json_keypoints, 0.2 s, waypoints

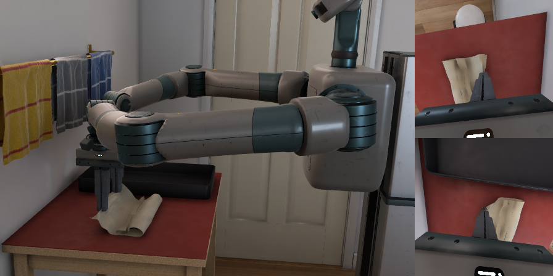R 677 -91 58, 0 0 -100, -100 0 0, 1. L 673 56 56, 1 0 -100, 100 2 1, 2. Base. Camera 272 1220 539, 10 -97 -23, -99 -11 3
{"right": {"points": [676.7, -91.3, 178.1, 687.8, -91.0, 58.1, 666.4, -91.1, 58.1]}, "left": {"points": [672.2, 55.9, 175.9, 684.1, 56.3, 56.0, 662.4, 56.0, 55.8]}, "base": [0.0, 0.0, 0.000]}

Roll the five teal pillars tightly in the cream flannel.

{"right": {"points": [644.6, -91.7, 209.9, 654.5, -91.4, 89.9, 634.5, -91.8, 89.9]}, "left": {"points": [640.7, 55.2, 205.6, 651.9, 56.1, 85.7, 631.1, 55.4, 85.5]}, "base": [0.3, -0.1, 0.000]}
